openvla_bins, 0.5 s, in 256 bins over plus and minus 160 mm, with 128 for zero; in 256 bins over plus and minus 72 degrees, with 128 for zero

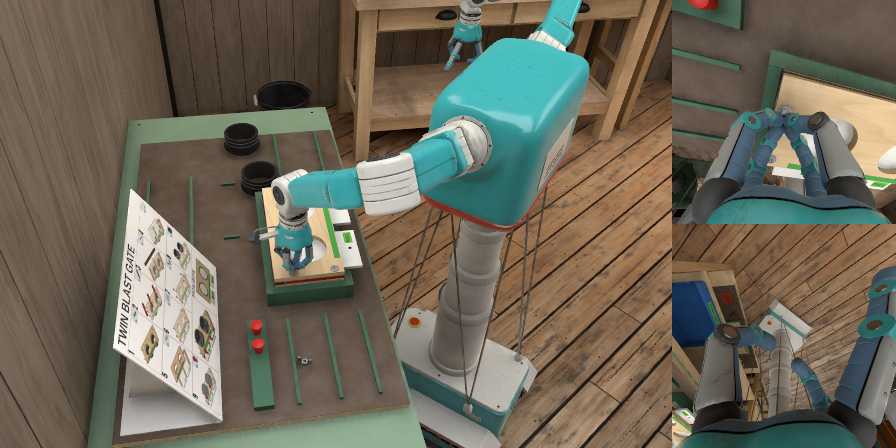R 388 -498 1957, -2 75 66, 77 44 -47, 27, tips 0 -20 111, 96 0 108, 0 21 111, -95 0 110. L -94 90 1433, -4 74 67, -93 -27 24, 2, tips 0 7 122, 9 0 122, 0 -8 121, -8 0 122. Base. Camera 1135, 2 -75 -67

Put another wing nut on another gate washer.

128 128 128 128 128 128 55 128 128 128 128 128 128 128 128 128 128 128 128 128 130 131 128 128 128 0 128 128 128 128 128 128 128 128 128 128 128 128 128 128 128
